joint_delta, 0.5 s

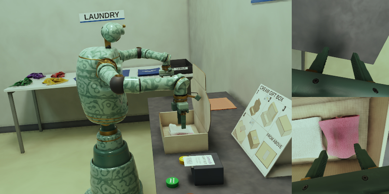R joints 80 78 -77 84 120 -105 33, 444 -538 108, -1 0 -100, 11 -99 0, 59. L joints 96 57 -96 109 119 -101 -7, 455 280 113, -1 -1 -100, -100 1 1, 50. Torso joints 338. Base. Camera 269 -1857 638, 1 96 -27, 100 -3 -8

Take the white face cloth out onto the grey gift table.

R541510521656564402533494 B500500500
